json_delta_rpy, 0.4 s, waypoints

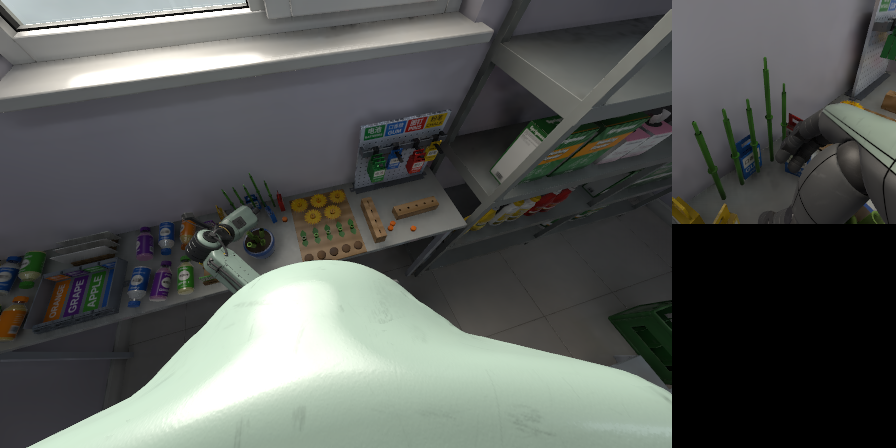R 583 289 955, 47 33 -82, 58 -81 0, 58, tips 20 18 148, 31 95 150, 9 95 150, -14 48 79. Base. Camera 96 -9 1679, 50 -7 -87, -14 -99 0

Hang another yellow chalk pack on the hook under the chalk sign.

{"arm": {"position": {"x": -2.9, "y": 46.9, "z": -14.0}, "rotation": {"roll": 0.4, "pitch": -0.1, "yaw": 1.4}, "grip": 0.50, "thumb": {"thumb_x": -0.7, "thumb_y": 0.1, "thumb_z": 0.0}, "index": {"index_x": 0.0, "index_y": -0.7, "index_z": 0.0}, "middle": {"middle_x": 0.0, "middle_y": -0.6, "middle_z": -0.1}, "ring": {"ring_x": 0.0, "ring_y": 0.0, "ring_z": 0.1}}, "base": {"forward": -0.1, "left": 0.0, "turn_left": 0.0}}
